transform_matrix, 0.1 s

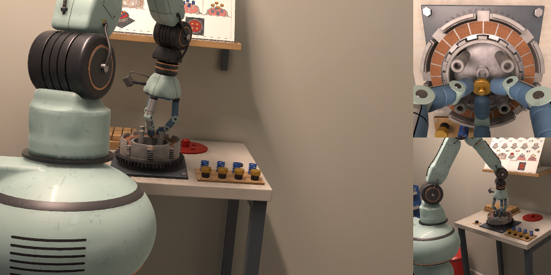R 370 -164 98, 0 10 -99, 87 -49 -5, 15, tips 0 -19 146, 16 9 147, -8 5 143. Base. Camera -1035 -135 431, 97 -11 -24, -9 -99 9
matrix: 0.495 0.869 -0.002 0.370 0.864 -0.492 0.102 -0.164 0.088 -0.052 -0.995 0.098; gripper: 0.015; thumb: 0.000 -0.019 0.146; index: 0.016 0.009 0.147; middle: -0.008 0.005 0.143
base: 0.000 0.000 0.000

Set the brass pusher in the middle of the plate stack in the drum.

matrix: 0.496 0.869 0.001 0.370 0.864 -0.493 0.099 -0.164 0.087 -0.048 -0.995 0.086; gripper: 0.001; thumb: 0.000 -0.011 0.143; index: 0.010 0.001 0.143; middle: -0.008 0.004 0.143
